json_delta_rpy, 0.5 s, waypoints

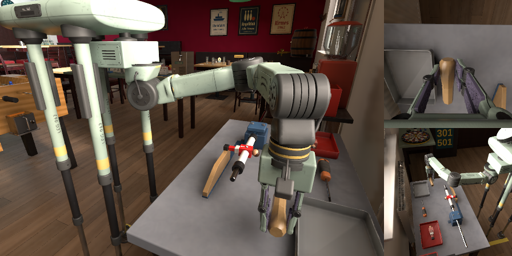R 714 -274 856, 2 2 -100, -100 0 -2, 32. Base. Camera 700 -639 1177, -39 85 -36, 91 41 -1

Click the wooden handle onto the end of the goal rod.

{"arm": {"position": {"x": -119.6, "y": 6.1, "z": -4.2}, "rotation": {"roll": 0.9, "pitch": 0.6, "yaw": -0.5}, "grip": 0.01}}
